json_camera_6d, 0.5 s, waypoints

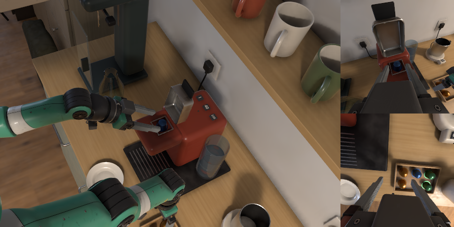R -30 303 1088, -11 54 83, 49 76 -43, 80. L -49 20 1043, 71 18 68, 27 83 -50, 47. Base. Camera 1146, 11 -54 -83
{"right": {"position": [-0.030, 0.303, 1.088], "rotation": [0.866, -0.358, 0.348, 0.487, 0.761, -0.429], "gripper": 0.080}, "left": {"position": [-0.049, 0.020, 1.043], "rotation": [0.650, -0.535, -0.540, 0.266, 0.826, -0.498], "gripper": 0.047}, "base": [0.000, 0.000, 0.000]}

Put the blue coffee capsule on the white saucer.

{"right": {"position": [-0.030, 0.303, 1.088], "rotation": [0.866, -0.358, 0.348, 0.487, 0.761, -0.429], "gripper": 0.080}, "left": {"position": [-0.025, 0.026, 1.066], "rotation": [0.652, -0.535, -0.537, 0.265, 0.825, -0.499], "gripper": 0.047}, "base": [0.000, 0.000, 0.000]}
